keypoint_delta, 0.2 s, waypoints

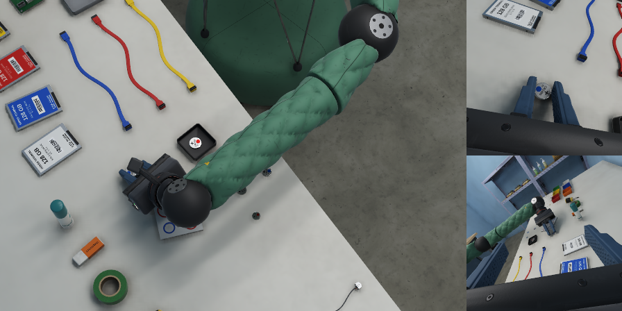R -545 1186 826, 72 14 -68, -68 36 -65, 110. L -221 1404 610, -58 59 57, 70 0 72, 23. Camera 1422, -1 91 41, 100 1 0

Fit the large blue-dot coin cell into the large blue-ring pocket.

R500500500500500500500500500 L502485499483500483515499515
